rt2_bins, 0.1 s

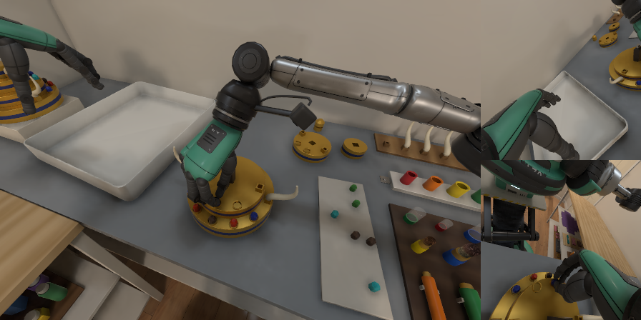R 409 26 100, 0 0 -100, -69 73 0, 1, tips 15 40 123, 23 55 125, 7 56 125, -10 40 66, -21 39 59. L 563 303 223, 0 0 -100, -79 61 0, 96, tips 15 12 123, 21 -106 124, 4 -106 125, -13 -107 122, -28 -104 102. Base. Head -3 31. Camera 200 -5 405, 70 -4 -72, -5 -100 1

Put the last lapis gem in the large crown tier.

0 127 128 126 128 128 128 255 128 129 127 128 128 128 128 127 128 128 128 126 128 129 127 128 128 128 128 128 128 0 128 128 128 128 128 128 128 128 128 128 128 128 128 128 128 128 128 128 128 128
